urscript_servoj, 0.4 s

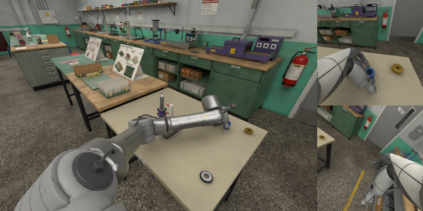R joints 70 77 -28 103 -101 96 -142, 578 -312 1107, 0 0 -100, 100 0 0, 104, tips 9 -10 133, 25 112 135, 7 113 135, -11 113 131. L joints 46 44 -40 83 35 -56 83, 829 285 793, 26 -46 -85, -87 -50 0, 25, tips 15 -22 122, 17 -79 124, 7 -47 80, -11 -44 71. Torso joints 589. Base. Head 49 32. Camera 115 67 1310, 56 64 -53, 75 -66 0
servoj([1.2302, 1.3476, -0.4905, 1.7921, -1.7602, 1.6785, -2.4778]) # right
rq_move(0) # right
set_thumb([0.009, -0.010, 0.133]) # right
set_index([0.025, 0.112, 0.135]) # right
set_middle([0.007, 0.113, 0.135]) # right
set_ring([-0.011, 0.113, 0.131]) # right
servoj([0.7969, 0.7686, -0.6902, 1.4495, 0.6121, -0.9725, 1.4403]) # left
rq_move(193) # left
set_thumb([0.015, -0.022, 0.122]) # left
set_index([0.017, -0.079, 0.124]) # left
set_middle([0.007, -0.047, 0.080]) # left
set_ring([-0.011, -0.044, 0.071]) # left
set_torso([0.589])
set_base([0.000, 0.000, 0.0000])
set_head([0.8515, 0.5531])

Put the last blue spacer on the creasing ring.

servoj([1.2289, 1.3477, -0.4906, 1.7927, -1.7606, 1.6775, -2.4775]) # right
servoj([0.7960, 0.7722, -0.7100, 1.4409, 0.6076, -0.9511, 1.4539]) # left
rq_move(215) # left
set_thumb([0.016, -0.029, 0.122]) # left
set_index([0.018, -0.072, 0.124]) # left
set_base([0.000, 0.000, -0.0001])
set_head([0.8488, 0.5538])
